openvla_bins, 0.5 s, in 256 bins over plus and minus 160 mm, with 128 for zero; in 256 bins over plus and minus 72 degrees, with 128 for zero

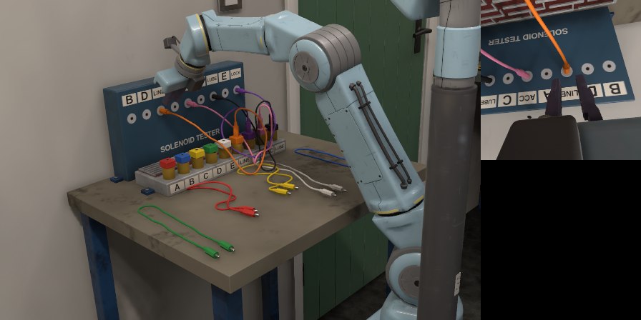R -151 -148 1340, -40 62 67, -65 33 -68, 22. Camera 504, -5 -94 -34

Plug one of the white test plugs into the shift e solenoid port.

180 129 98 124 84 68 77
